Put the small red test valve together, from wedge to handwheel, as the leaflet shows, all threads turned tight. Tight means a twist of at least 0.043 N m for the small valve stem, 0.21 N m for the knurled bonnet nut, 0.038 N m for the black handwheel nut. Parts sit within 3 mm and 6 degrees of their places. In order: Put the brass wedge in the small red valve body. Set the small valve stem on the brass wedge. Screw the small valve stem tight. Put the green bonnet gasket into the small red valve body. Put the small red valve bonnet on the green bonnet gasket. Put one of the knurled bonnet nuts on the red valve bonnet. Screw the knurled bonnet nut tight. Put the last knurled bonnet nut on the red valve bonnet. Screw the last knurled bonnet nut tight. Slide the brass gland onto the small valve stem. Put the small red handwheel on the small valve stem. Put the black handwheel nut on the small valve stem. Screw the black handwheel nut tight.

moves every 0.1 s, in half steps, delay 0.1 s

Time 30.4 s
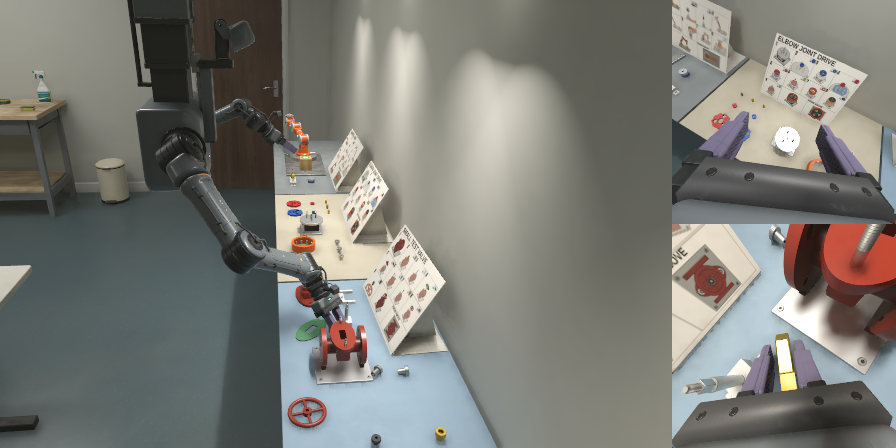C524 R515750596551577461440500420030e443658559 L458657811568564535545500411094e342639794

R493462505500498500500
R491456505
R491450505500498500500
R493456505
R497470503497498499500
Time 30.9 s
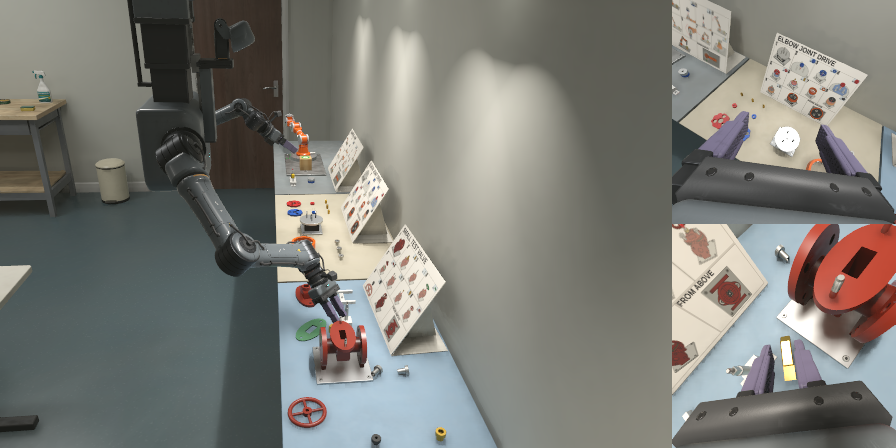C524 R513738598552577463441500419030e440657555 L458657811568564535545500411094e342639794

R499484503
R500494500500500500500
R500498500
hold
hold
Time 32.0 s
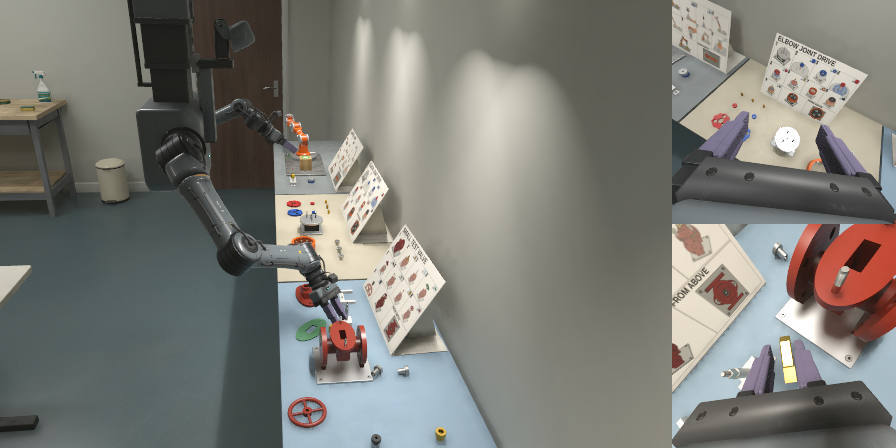C524 R514743598551576461439500420030e441657556 L458657811568564535546500411094e342639794

R505528496
R503518497
R502508499
hold
hold
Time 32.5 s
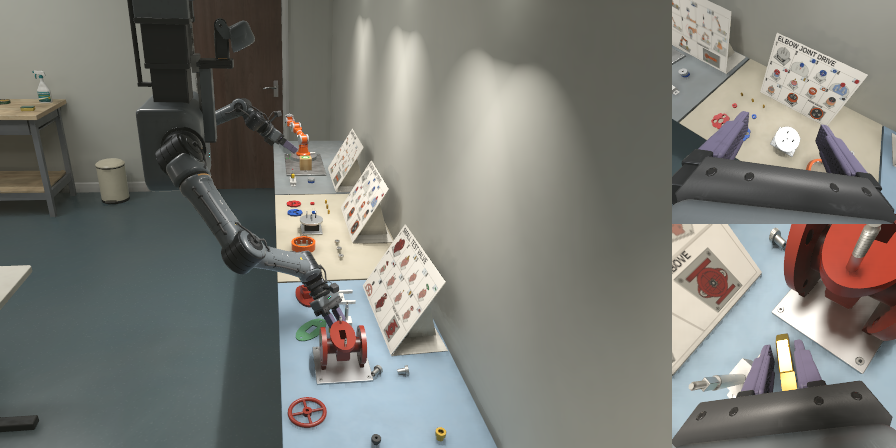C524 R515750596551576461439500420030e443658559 L458657811568564535545500411094e342639794

R500500500500502500470
hold
hold
hold
hold
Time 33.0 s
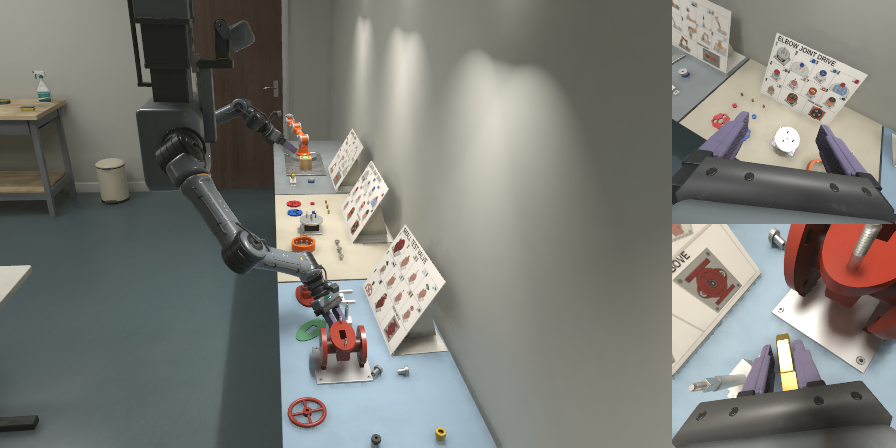C524 R515750597551576460439500421023e443658559 L458657811568564535545500411094e342639794

hold
hold
hold
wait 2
R498482501503500501500
R498462501504500500500
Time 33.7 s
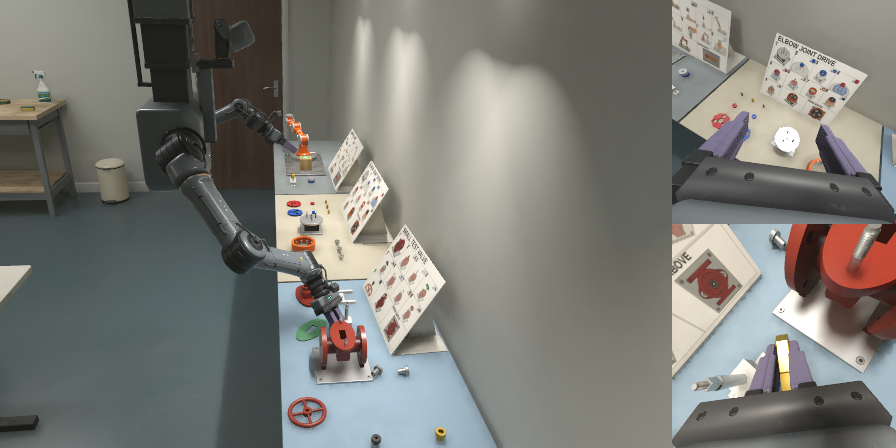C524 R515749597551577461439500421018e443658559 L458657811568564535546500411094e342639794

R500452500513504500500
R501452504522508500500
R500454506529510502500
R498456507533512503500
R498456507534512504500
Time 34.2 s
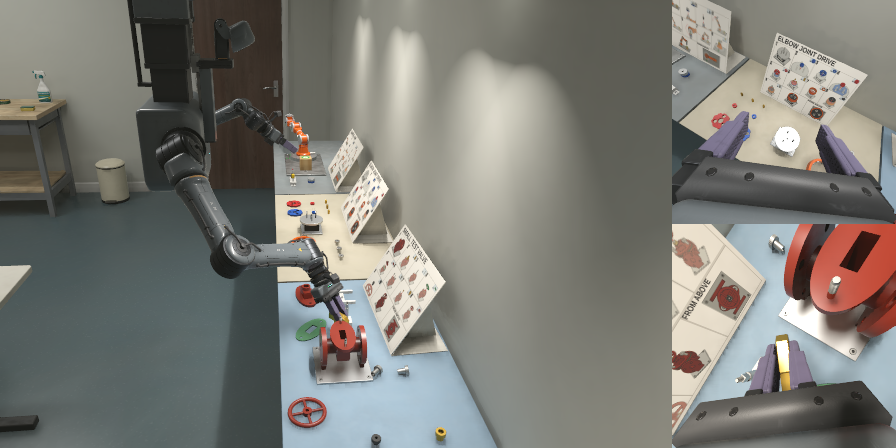C524 R514737598548584473434514426018e437658553 L458657811568564535545500411094e342639794

R498458507534512504500
R498460511533514507500
R496464517533514507500
R495466521533514507500
R493472522533514509500
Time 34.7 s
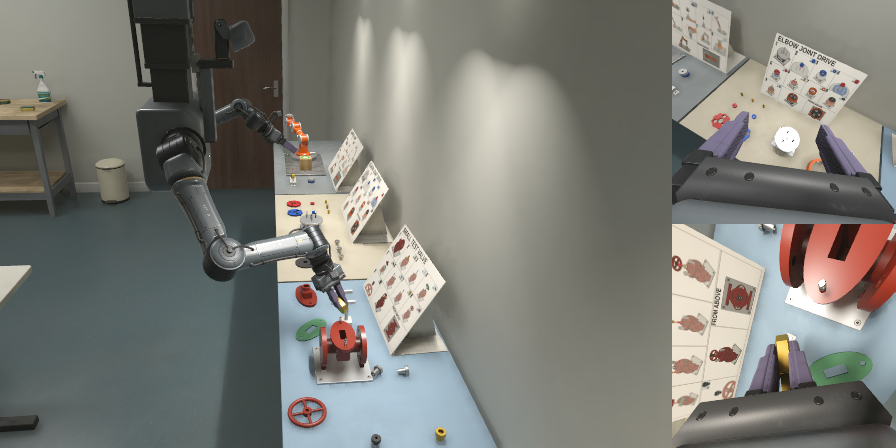C524 R513726601541591496424532443018e432658549 L458657811568564535545500411094e342639794

R493476528533514509500
R491480533531514510500
R487488539530514512500
R486494544533514513500
R486500544532512511500
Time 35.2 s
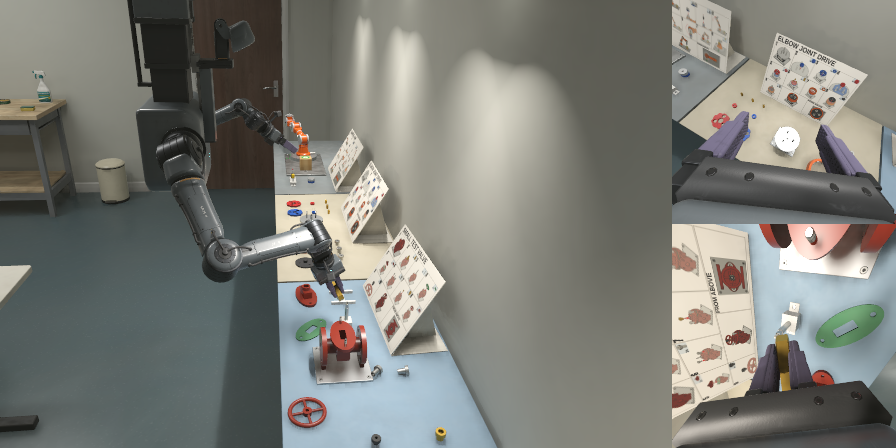C524 R510721610533592520414538465018e431659549 L458657811568564535545500411094e342639794

R488506541530512512500
R488514537529514515500
R489518534530514517500
R490522529532512516500
R492526524530512517500
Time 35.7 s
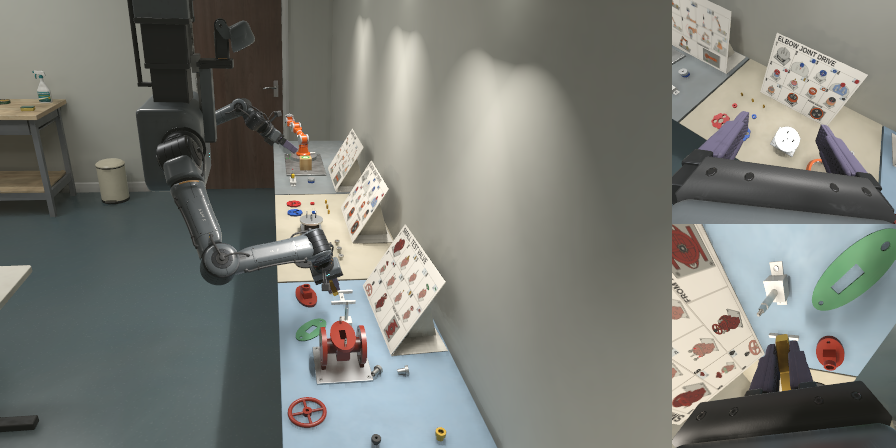C524 R507725621524587543406532487018e428664552 L458657811568564535545500411094e342639794

R493530522528512517500
R493534522528512517500
R494536517529512519500
R493538515529512519500
R495540515529510519500
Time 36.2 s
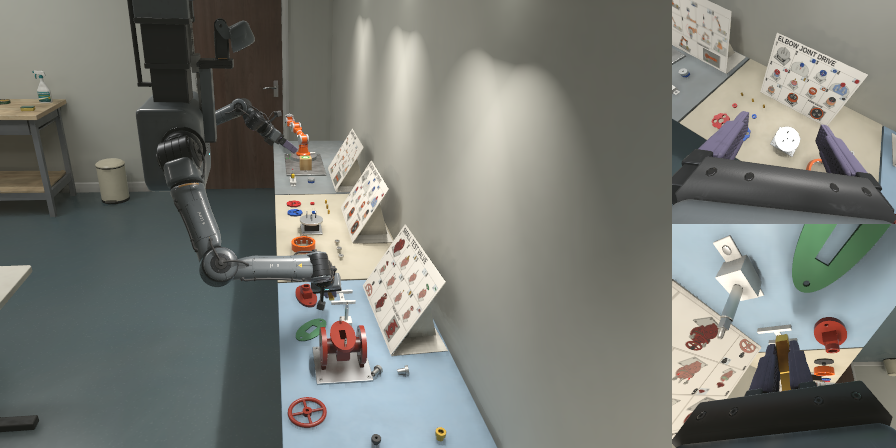C524 R505734627516576563401516506018e426669557 L458657811568564535546500411094e342639794

R495544515527508520500
R498548511519506516500
R498550507510504509500
R499542503506502504500
R498530501
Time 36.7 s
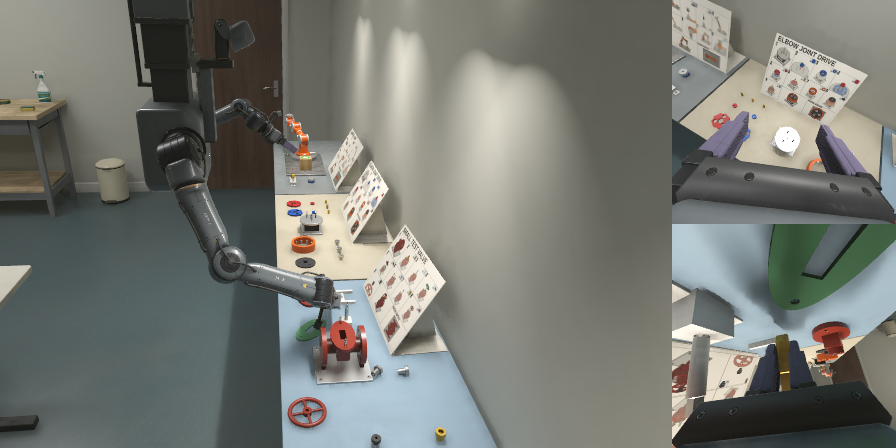C524 R504748630510565575401500513018e430672566 L458657811568564535546500411094e342639794

R501518497
R502512499
hold
hold
hold
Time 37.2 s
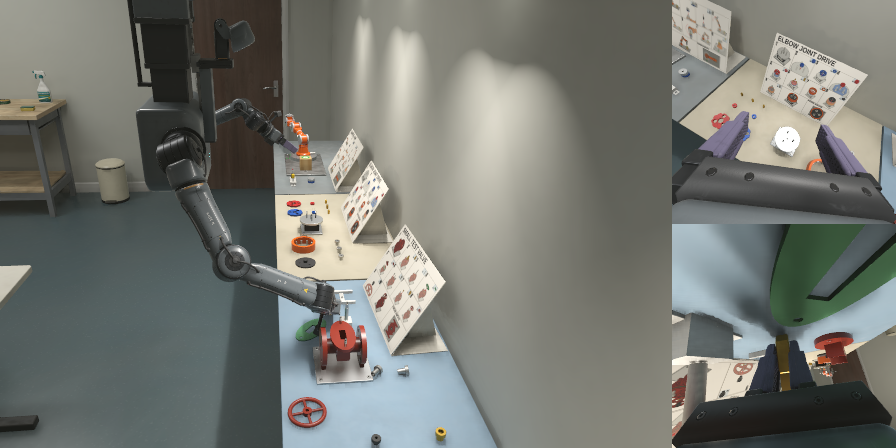C524 R504752630510565576401500513018e432672569 L458657811568564535545500411094e342639794

hold
R499500498500500500514
hold
hold
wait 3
R499490496
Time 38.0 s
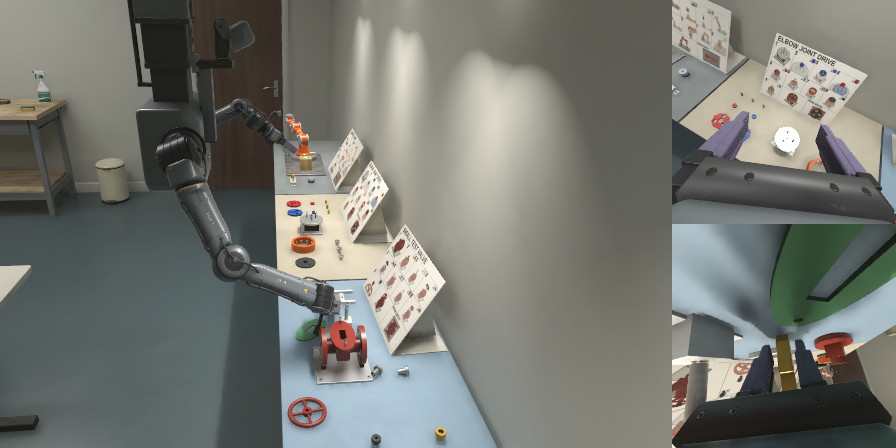C524 R504752630510565576401500514032e432672568 L458657811568564535545500411094e342639794

R497472486
R496454474499500498500
R497440463497500497500
R496448472494496489517
R498470490488490479500
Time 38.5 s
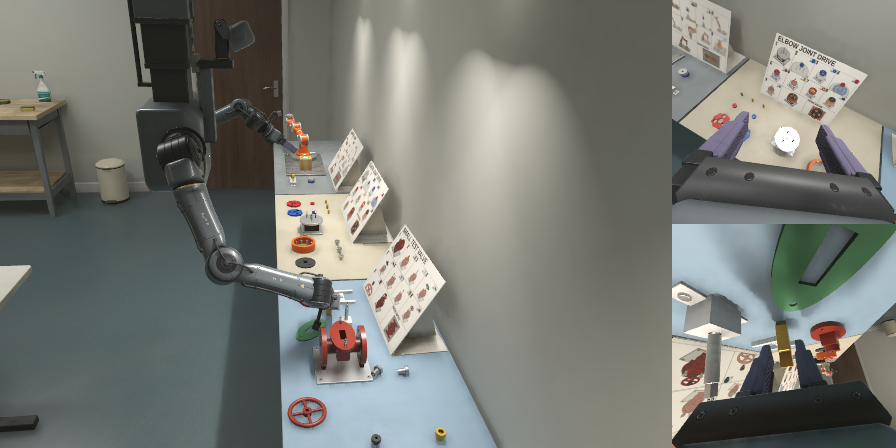C524 R503742625511565575401501514032e428671561 L458657811568564535545500411094e342639794

R500486504481488473500
R498492507481488471500
R498494507481488473500
R500492506479488474500
R502492506479486474500
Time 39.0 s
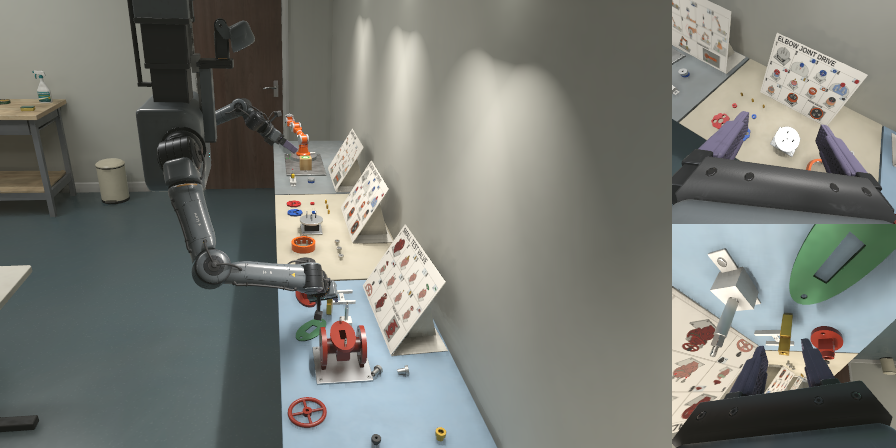C524 R502737624520573565403526501049e421669555 L458658811568564535545500411094e342639794

R500492506478486474500
R500492506478486474500
R500492506478486474500
R500492506476486477500
R500492506476486477500
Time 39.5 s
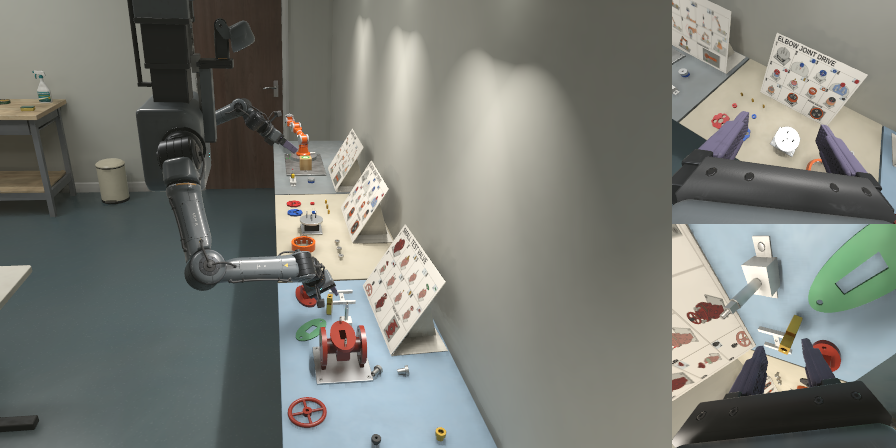C524 R503735626532579552414547480049e418668552 L458657811568564535545500411094e342639794

R502490506476486477500
R500490506474486478500
R500490506474486478500
R498492507475484479500
R498492505473484480500
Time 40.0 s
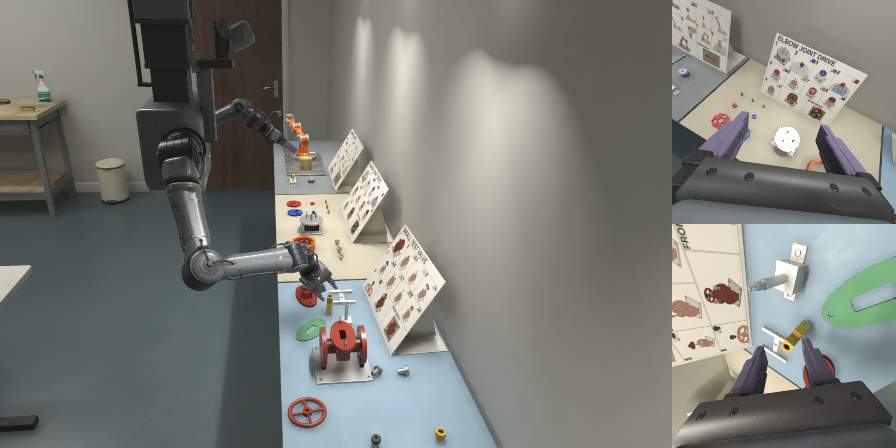C524 R503732628543582537430557456049e417667550 L458657811568564535545500411094e342639794

R501490504471486481500
R502490506472486483500
R501490508472486483500
R498490507472486483500
R498488507472484483500
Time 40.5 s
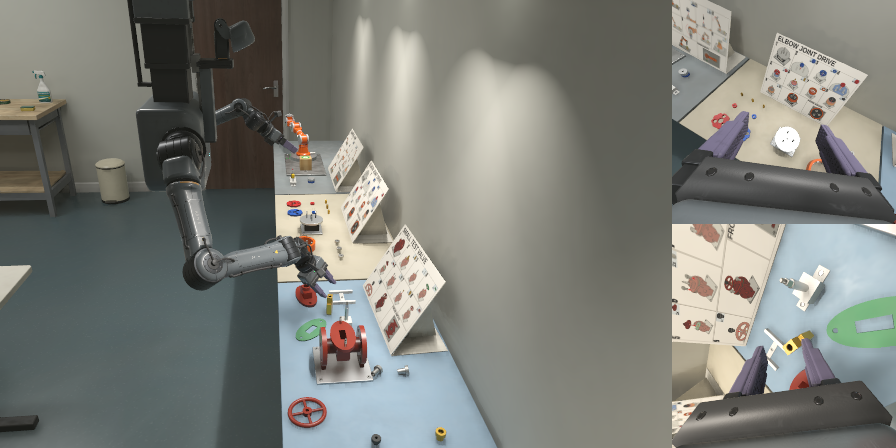C524 R503730629553582522448552432049e419666550 L458657811568564535546500411094e342639794

R500488504470484483500
R502490506471486485500
R500490506471486485500
R500488506469486486500
R500488504467488487500
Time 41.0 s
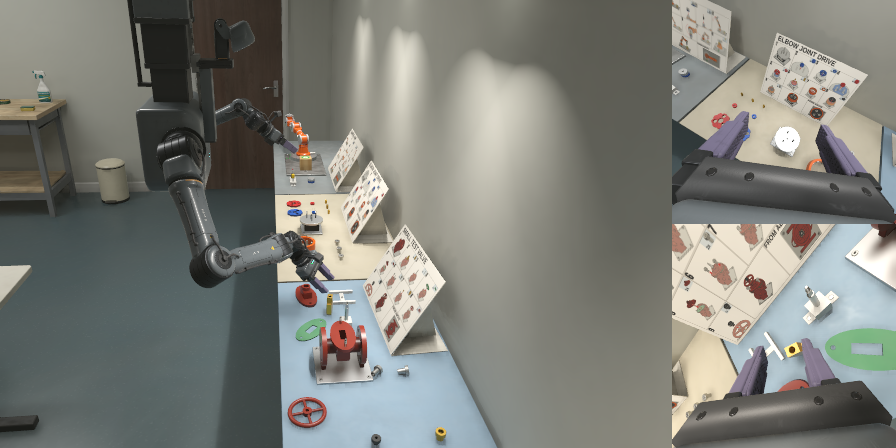C524 R503727631563577508467536413049e424664550 L458657811568564535546500411094e342639794

R500488506469488486500
R500488506470488488500
R500490506469488490500
R498492505474490493500
R499494503481494494500
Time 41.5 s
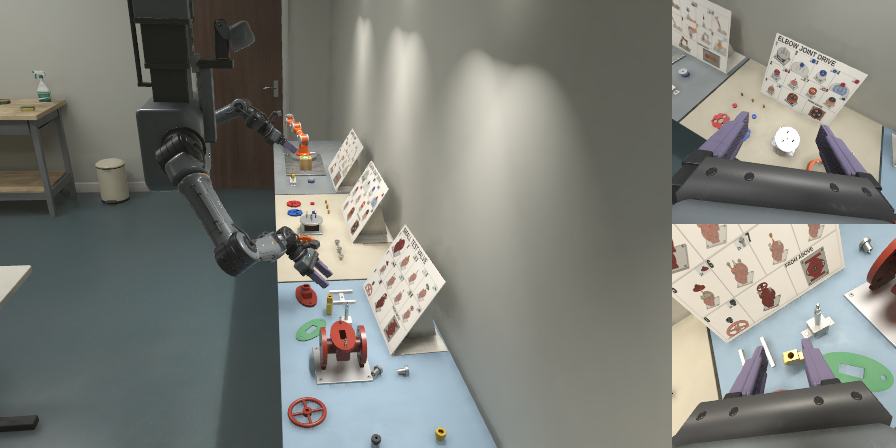C524 R503724633571570494481511402049e442655555 L458658811568564535546500411094e342639794

R500498500488496496500
R501498502493498498500
hold
R498500501498500501500
hold
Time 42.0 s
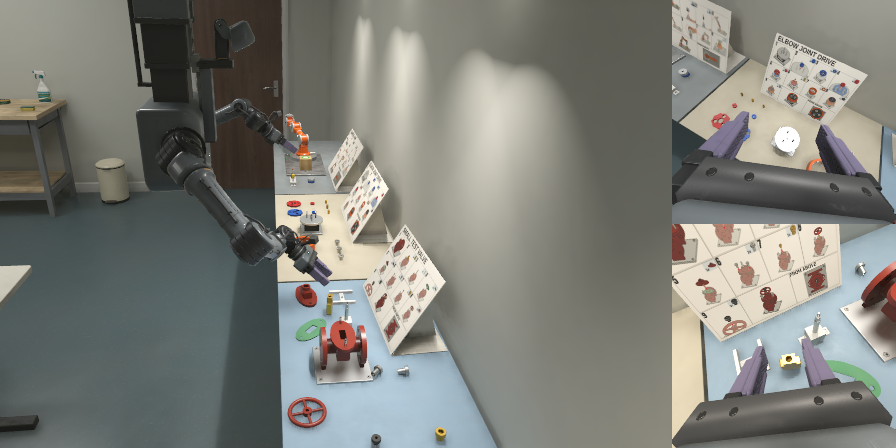C524 R503722633574566489485501401049e449651558 L458657811568564535545500411094e342639794

hold
R506518500500498500500
R514536497500494500500
R514542497
R510540498500496500500
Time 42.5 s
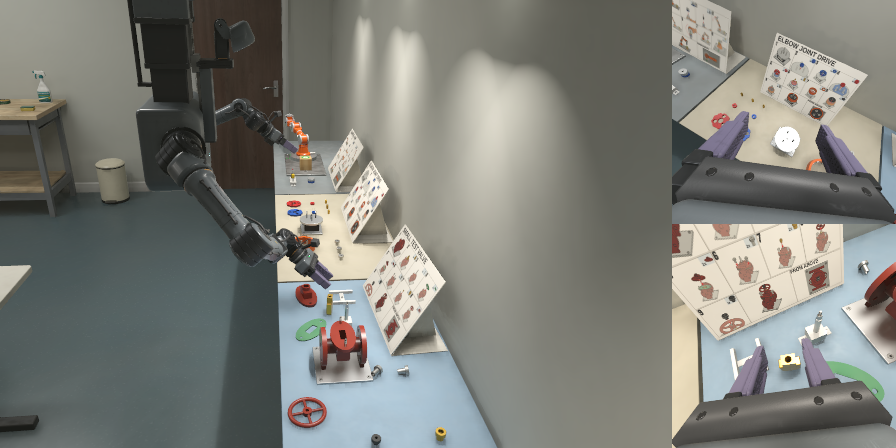C524 R504726633574566490487500401049e448652559 L458657811568564535546500411094e342639794

R506540500
R504538499
R504528499
R503518501
R502512499
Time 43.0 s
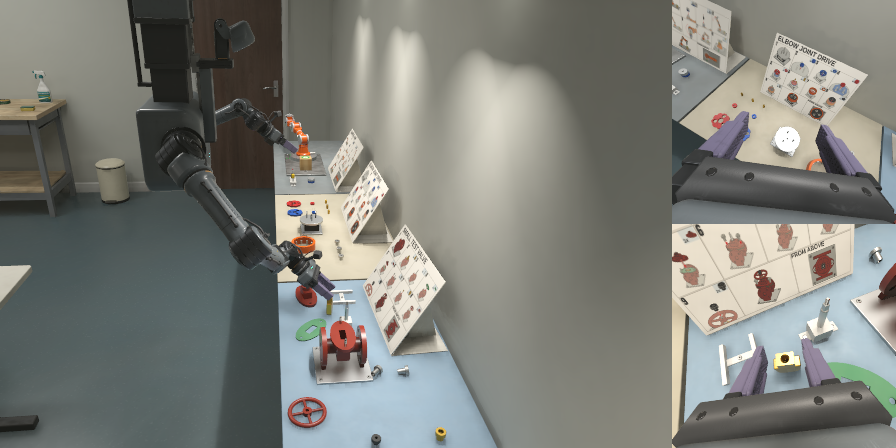C524 R506737632574566491488500401049e448656562 L458657811568564535546500411094e342639794

R500508500
R500504500
hold
R500500500500500500460
R500500500500500500460
R500500500500500500460
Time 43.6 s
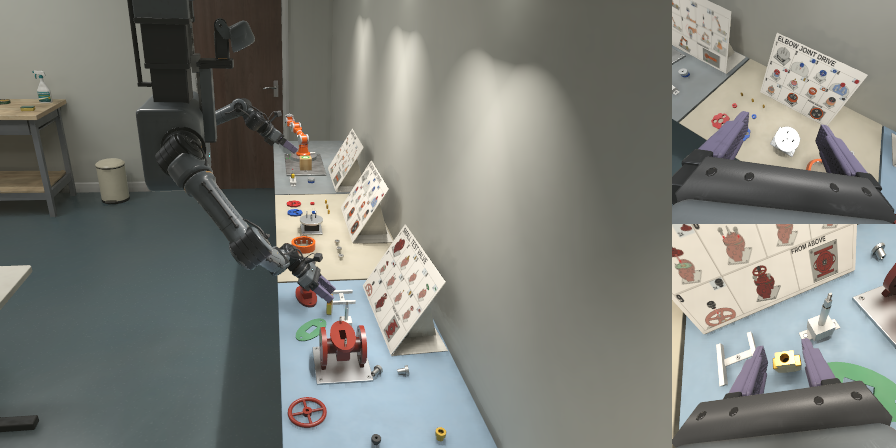C524 R506739632574566491488500401049e448657563 L458657811568564535545500411094e342639794

hold
R500500500500500500460
R500500500500500500471
hold
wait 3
R499478498
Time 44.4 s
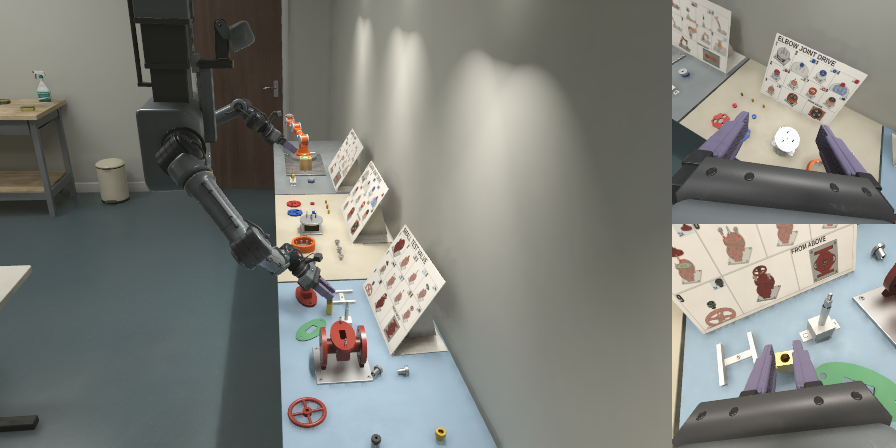C524 R506739633574566491488500401026e448657563 L458657811568564535545500411094e342639794

R499452498
R504424499500498500500
R503408501500496500500
R501398497500494500500
R502400489500494500500
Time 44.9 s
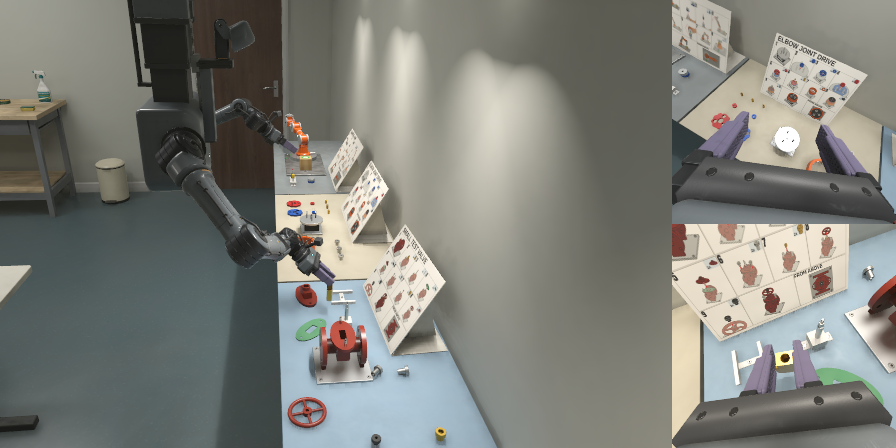C524 R506721632574567493491500400026e447652556 L458657811568564535545500411094e342639794

R507416463502492499500
R512438436502492499500
R515460413500492500500
R517474402499492498500
R517484397499492498500
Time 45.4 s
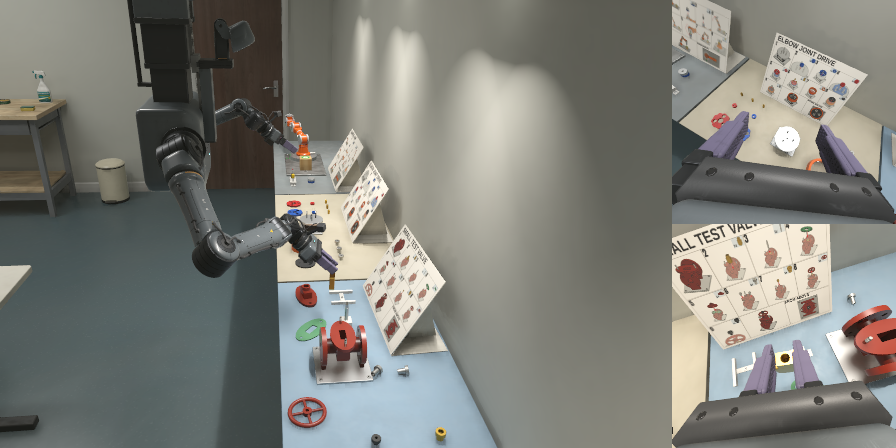C524 R508703617574567499498500400026e429649540 L458657811569564535545500411094e342639794

R517488397500494500500
R517492397500494500500
R517492397499494498500
R515492396499494498500
R515492398500492500500
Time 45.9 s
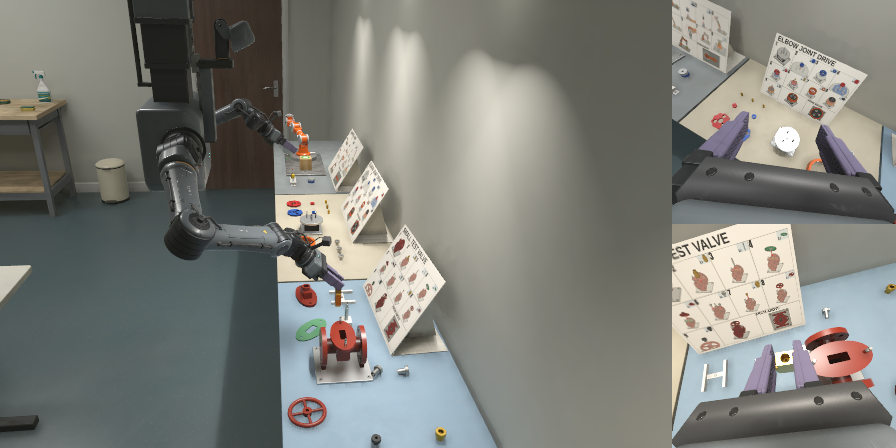C524 R513701588574567504505500400026e418629525 L458657811568564535545500411094e342639794

R516492400500492500500
R514494405499494498500
R508512435
R503534469500498500500
R502540493
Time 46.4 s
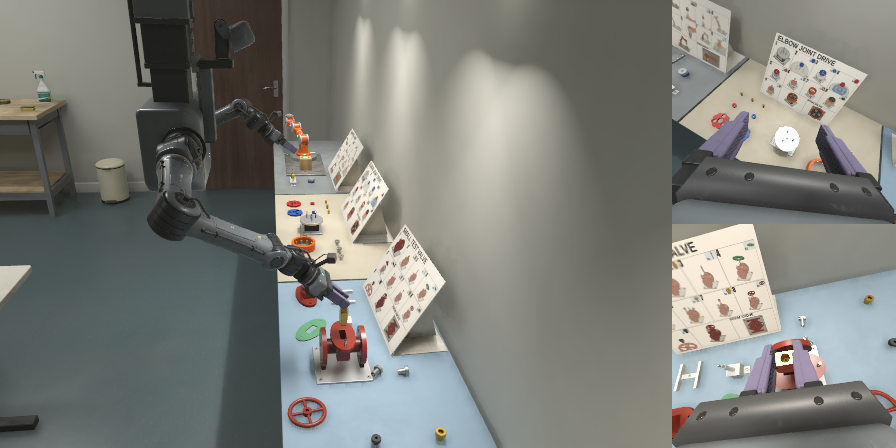C524 R516702565574567508511500401026e411614520 L458658811568564535545500411094e342639794

R499530498
R499516498
hold
hold
hold
hold
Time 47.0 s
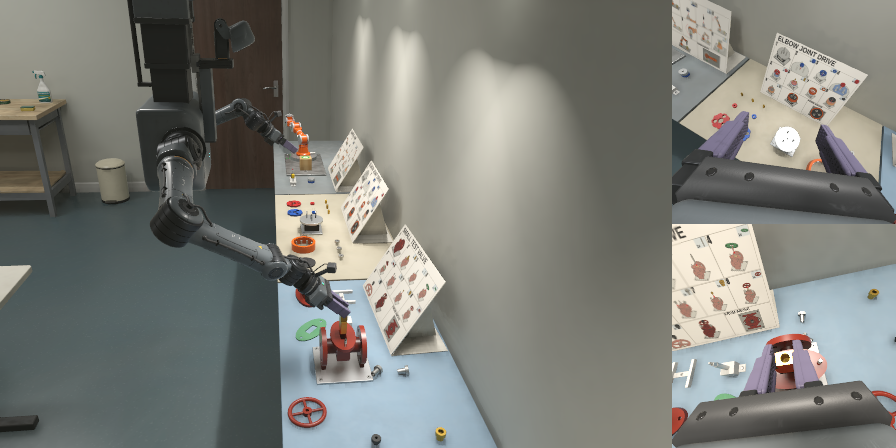C524 R516708565574567509511501401026e412619521 L458657811568564535545500411094e342639794

hold
R502496499
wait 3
R500504500
R502510499497500499500
R502516499
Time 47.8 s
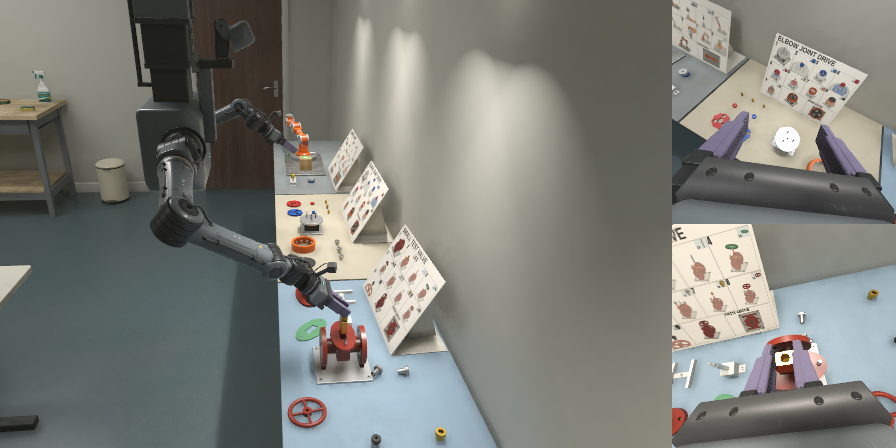C524 R516708564574567509511501401026e412619521 L458657811568564535545500411094e342639794

R500520500
R500524500
R500528500
R500536500
R500544500
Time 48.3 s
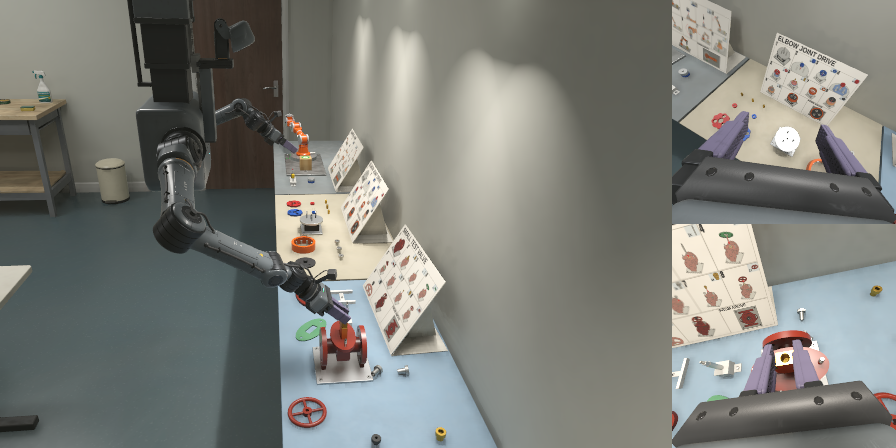C524 R516714564574566508511500401026e413624523 L458657811568564535546500411094e342639794

R500544500
R499540498
R500526500
R500514500500502500500
hold
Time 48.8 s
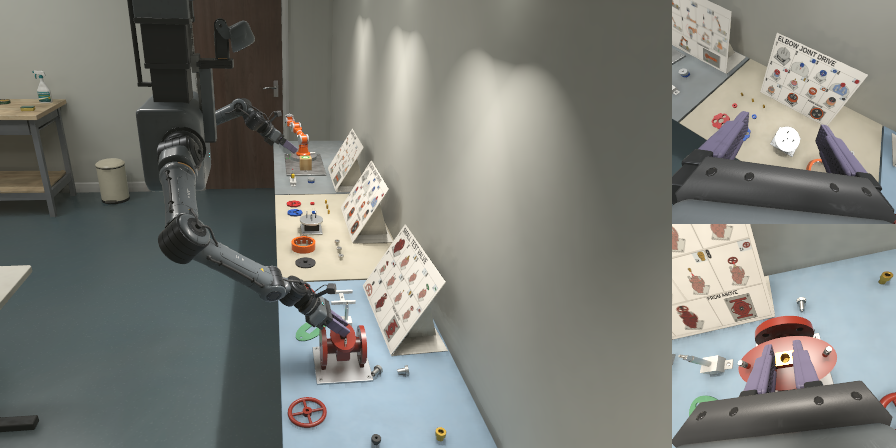C524 R516726565574566508511500401026e414632525 L458657811568564535546500411094e342639794

hold
Re506496500
Re515488501
Re517484500
Re517484500
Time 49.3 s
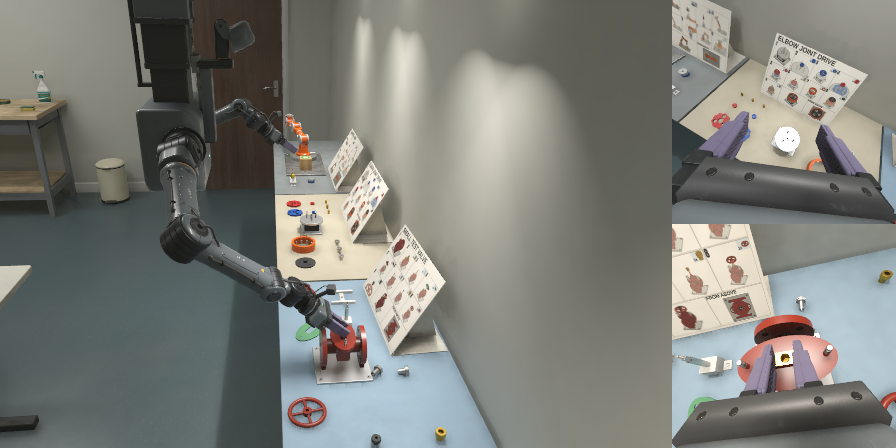C524 R516726565575566508510500401026e416631525 L458657811568564535545500411094e342639794

Re515488501
Re518486502
hold
Re516488503
hold
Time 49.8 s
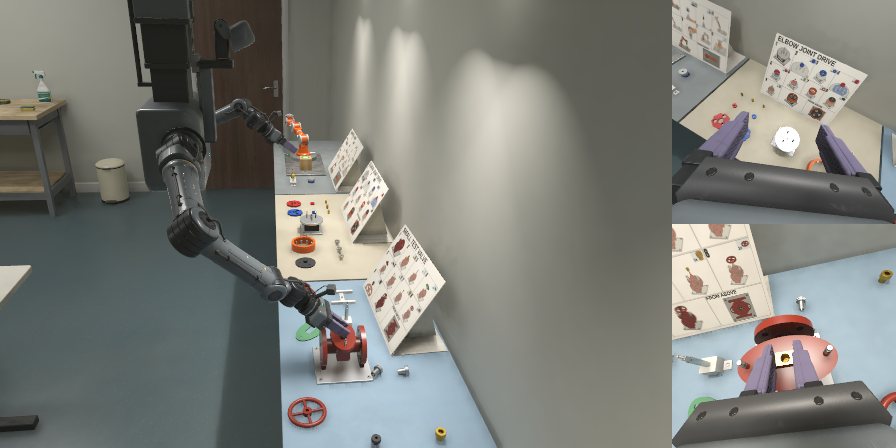C524 R516726565574566508510500401026e420627525 L458657811568564535545500411094e342639794

R502502499e516488503
Re518488504
Re521486505
Re521484505
Re519488506
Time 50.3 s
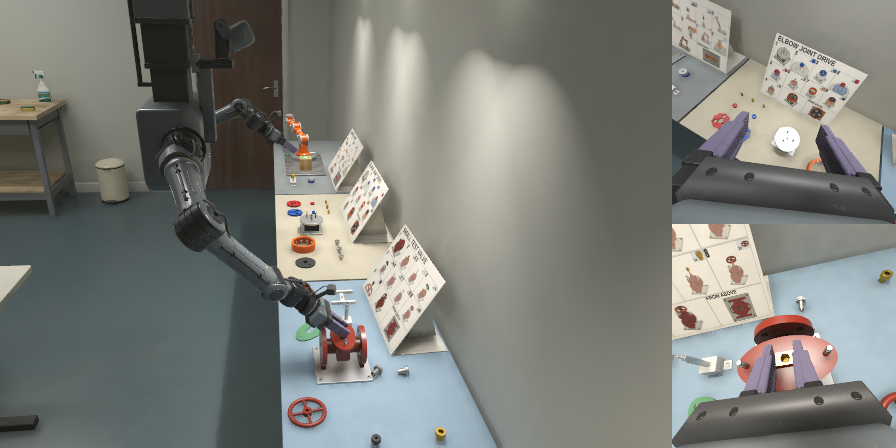C524 R516726564574566508510500401026e424623526 L458657811568564535545500411094e342639794

Re519488506
hold
hold
hold
R502502499500500500511
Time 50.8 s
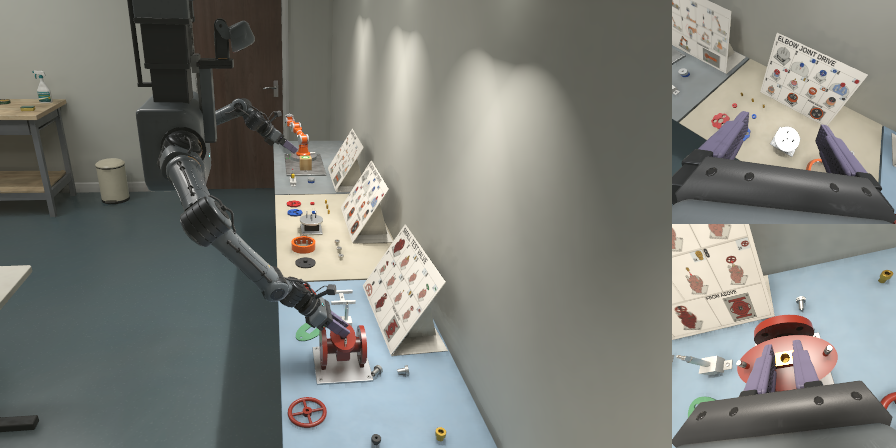C524 R516726564574566508510500401026e428621527 L458657811568564535545500411094e342639794

hold
hold
hold
hold
hold
R498488501
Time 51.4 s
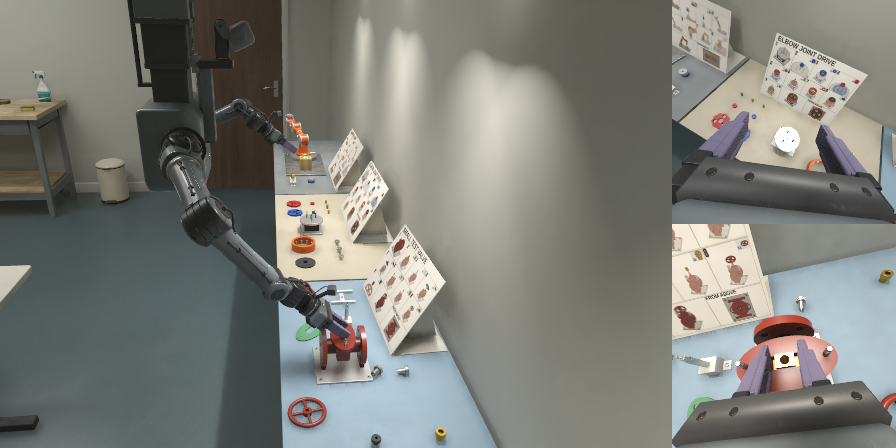C524 R516726564574566508510500401037e428621527 L458657811568564535545500411094e342639794

R496468500
R492452507498498505500
R488448524496496512500
R493460545494496519497
R502484563491494527500e542488516
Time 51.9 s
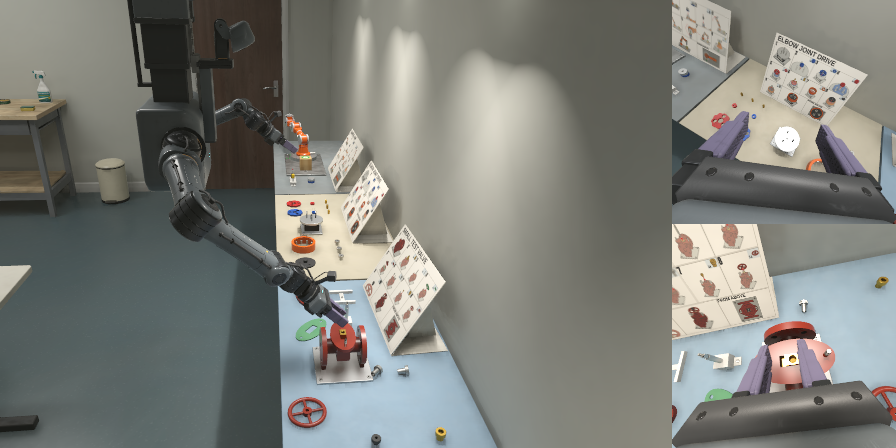C524 R514716568570571508512499401037e423616524 L458658811568564535545500411094e342639794

R510498571490492531500e571490531
R512502572489492534500
R510504571490490536500
R510504571490490536500
R508508572492492535500
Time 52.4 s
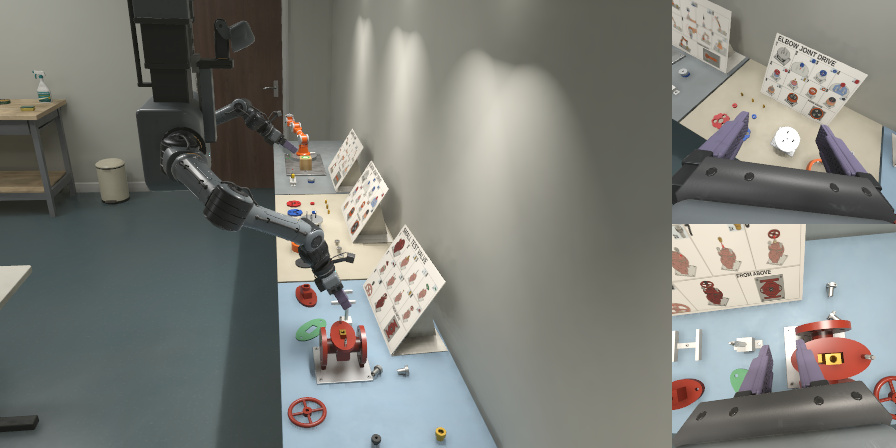C524 R516716587545589505522495403034e440614533 L458657811568564535546500411094e342639795

R507512570492492535500
R506518568492490535500
R507526564493490533500
R505532558494490530500
R503532548495492527500
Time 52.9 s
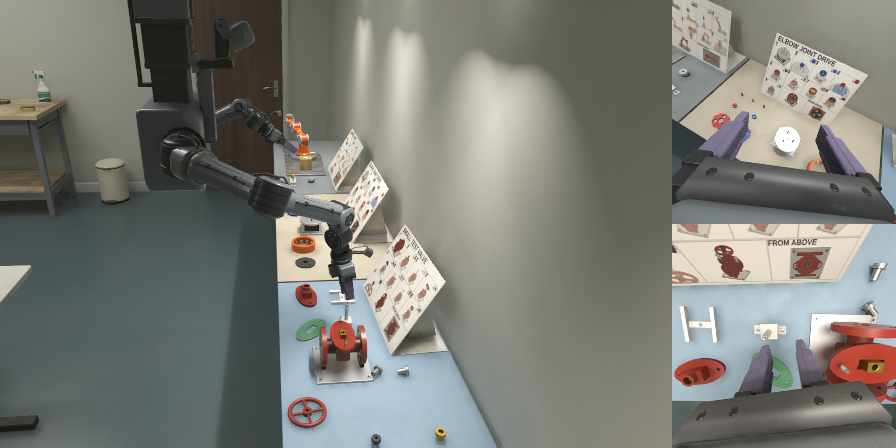C524 R519721605514599501532497405034e463615555 L458657811568564535546500411094e342639795

R502526533497494520500
R501516521499496513500
R499508509
hold
hold
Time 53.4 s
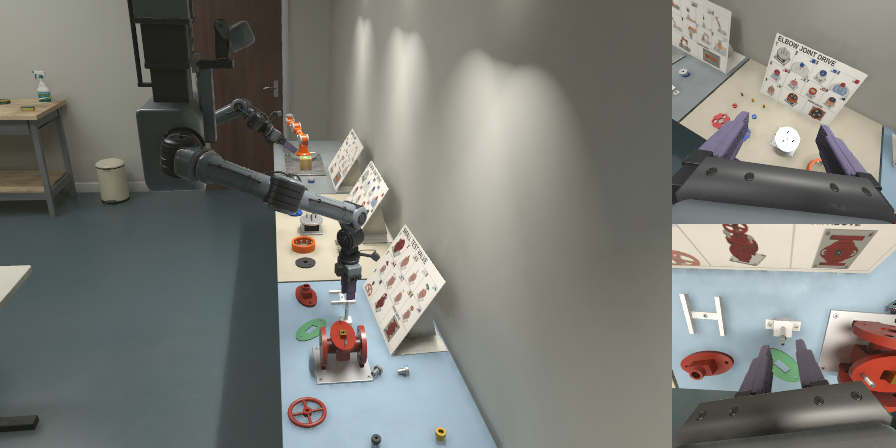C524 R519726612500600500536500407034e471619571 L458657811568564535545500411094e342639795

R501500502
hold
R501512502
R500532500501498502500e504510516
R498544501
R501544502
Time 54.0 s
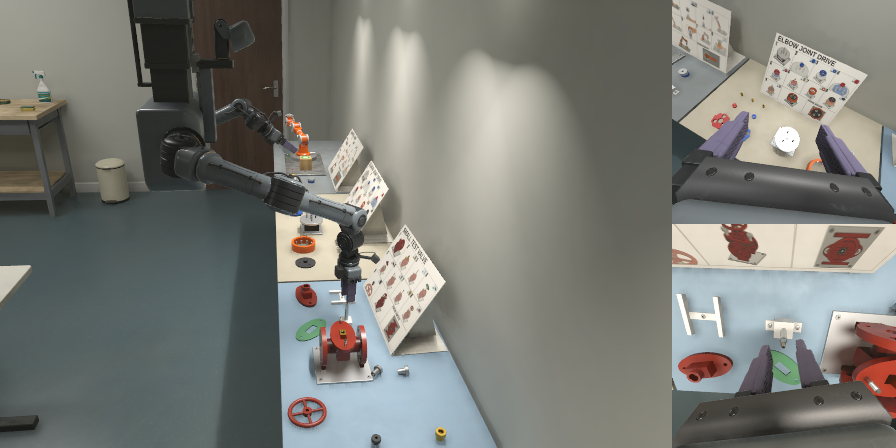C524 R519729613500600500537500407034e471620573 L458657811568564535545500411094e342639794

R499544503
R500542500
R499536498
R500526500
R500518500
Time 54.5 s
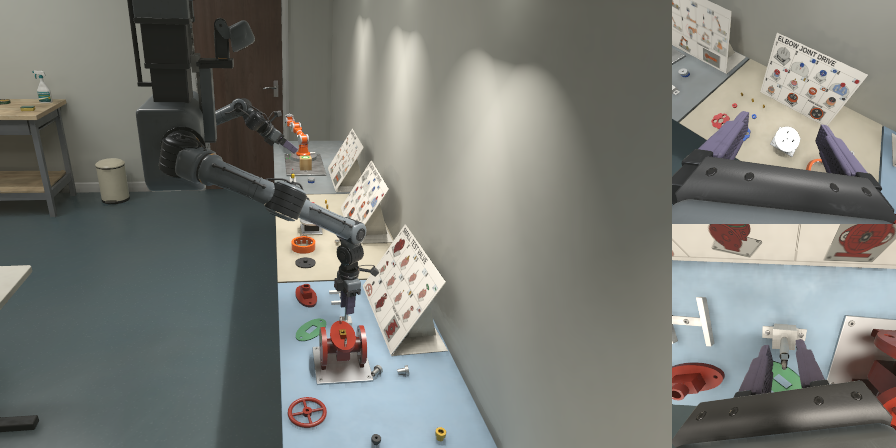C524 R519741613500600500537500407034e471627577 L458657811568564535546500411094e342639794

R500510500
R500504500
R500502500
R500500500500500500466
R500500500
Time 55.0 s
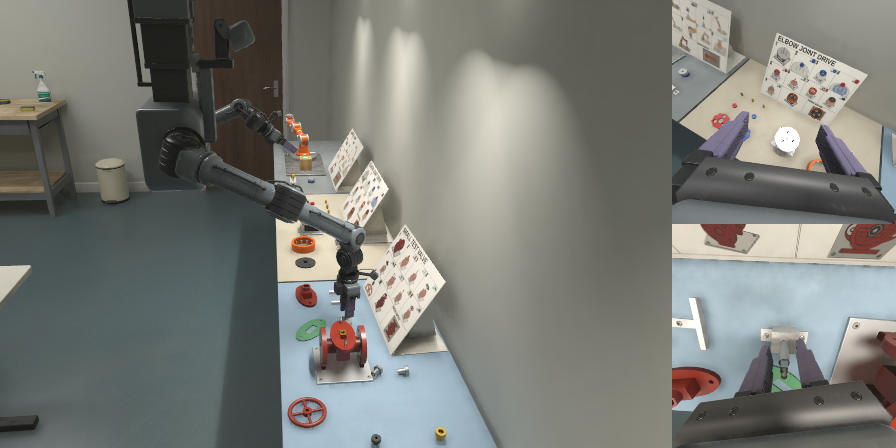C524 R519744613500600500537500407034e471629578 L458657811568564535545500411094e342639794

hold
hold
hold
hold
hold
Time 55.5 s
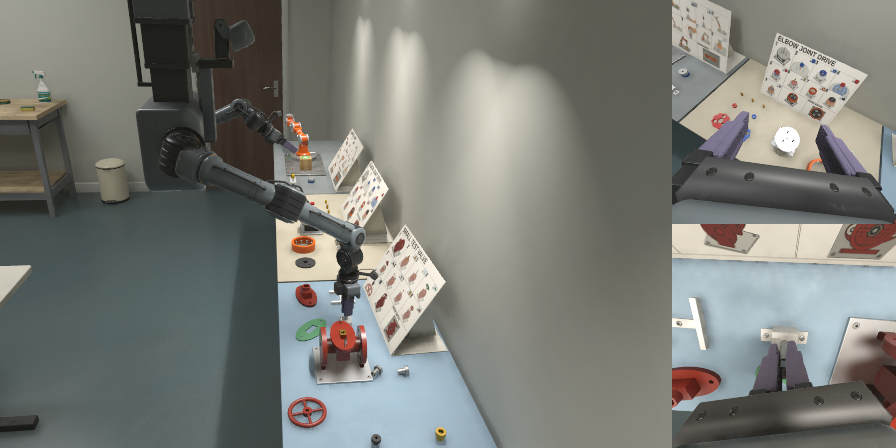C524 R519744613500600500537500407012e471629578 L458657811568564535545500411094e342639794

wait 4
R499502503
hold
hold
hold
R500482500
R500464500
R500454500
